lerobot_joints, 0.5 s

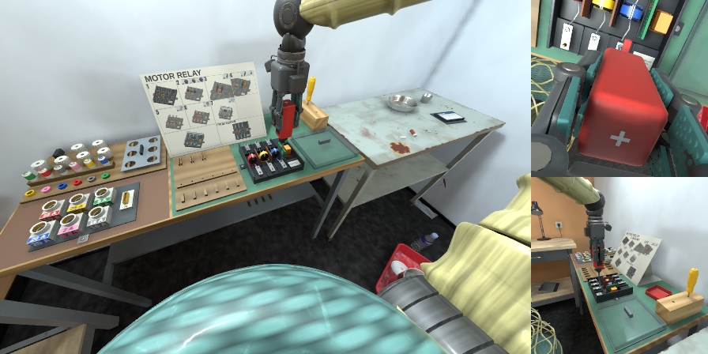R joints 155 39 42 118 -48 -74 42, 583 -181 208, 0 0 -100, 17 -98 0, 42. Torso joints 434. Camera 127 -18 481, 66 -15 -74, -22 -98 0
{"j1.pos": 154.6, "j2.pos": 39.5, "j3.pos": 42.0, "j4.pos": 118.4, "j5.pos": -47.8, "j6.pos": -74.0, "j7.pos": 41.9, "grip.pos": 37, "t1.pos": 434.3}

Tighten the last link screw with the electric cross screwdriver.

{"j1.pos": 154.8, "j2.pos": 39.6, "j3.pos": 42.3, "j4.pos": 118.2, "j5.pos": -47.4, "j6.pos": -74.6, "j7.pos": 40.3, "grip.pos": 28, "t1.pos": 434.0}
